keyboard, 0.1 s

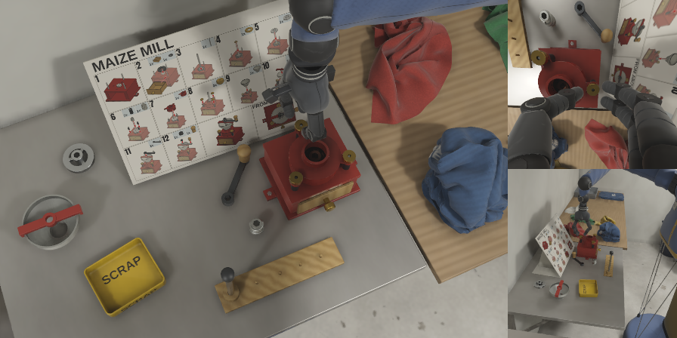R 83 1052 559, -1 100 -1, -38 1 93, 31, tips 0 -27 176, 15 26 178, -15 26 178. Base. Camera 1213, -1 92 40, 100 1 0

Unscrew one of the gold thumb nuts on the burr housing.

> f6
